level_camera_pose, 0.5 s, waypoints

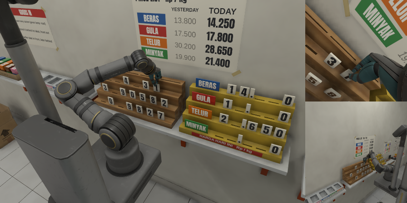R -34 556 947, 3 100 5, 56 -6 83, 0, tips 13 30 105, 13 47 106, 6 36 62. Base. Camera 1585, -5 57 82, 100 9 0
R491639487503600505556494583000t500500500i500500500m500500500 B500500500

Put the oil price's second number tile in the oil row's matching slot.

R492642487t500503500i501495500m500500499
